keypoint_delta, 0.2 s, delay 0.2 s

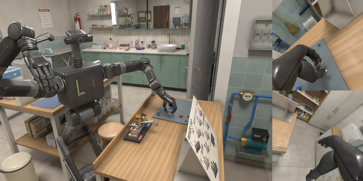R -366 238 699, 0 100 0, 72 0 -69, 96, tips 15 -12 123, 21 106 124, 4 106 125, -13 107 122, -28 104 102. L 217 650 1181, 5 100 -2, -92 5 39, 23, tips 15 -25 124, 23 -64 125, 7 -63 125, -10 -40 61, -21 -40 55. Base. Camera 703, -1 37 93, 100 4 0

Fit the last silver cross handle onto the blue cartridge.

R499500500 L421457466517499498480500495t502484496i500507498m499508497r500499497l500499498 B500500500
